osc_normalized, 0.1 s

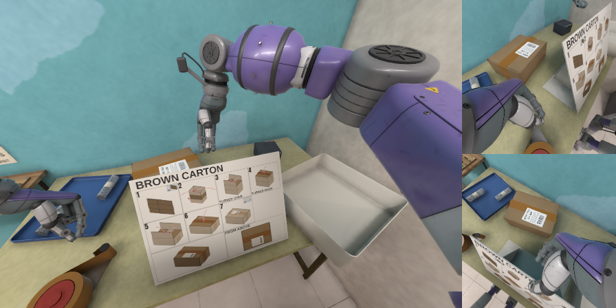R 489 -13 306, -65 9 -76, 75 21 -62, 40, tips 15 19 124, 21 74 125, 4 74 125, -13 74 121. L 371 310 181, -50 -25 -83, -84 40 38, 0, tips 12 -42 124, 20 -51 124, 6 -44 68, -10 -42 60. Base. Camera 132 -16 547, 78 -15 -60, -19 -98 0

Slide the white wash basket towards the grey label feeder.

[0.000, 0.000, 0.000, 0.000, 0.000, 0.000, 0.17, 0.000, 0.000, 0.000, 0.000, 0.000, 0.000, 0.000, 0.000, 0.000, 0.000, 0.000, 0.000, 0.000, 0.000, 0.000, 0.000, 0.000, 0.000, 1.00, 0.000, 0.000, 0.000, 0.000, 0.000, 0.000, 0.000, 0.000, 0.000, 0.000, 0.000, 0.000, 0.000, 0.000, 0.000]
